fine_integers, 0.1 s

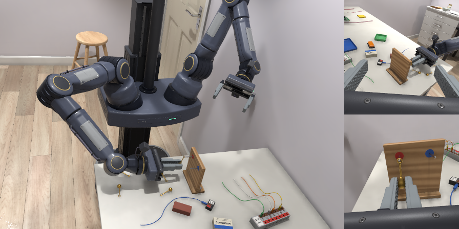R 526 -67 851, 10 99 -11, 99 -10 0, 11. L 421 158 1028, 64 -72 -26, -73 -67 8, 110. Camera 1208 -480 1608, -73 38 -57, 36 92 15
52580,-6727,85099,-13668,-12351,-12308,1142,42139,15799,102755,19824,-7987,14608,11000

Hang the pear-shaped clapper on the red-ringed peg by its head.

52645,-6459,85034,-13675,-12347,-12310,15,42141,15797,102754,19817,-7990,14620,11000
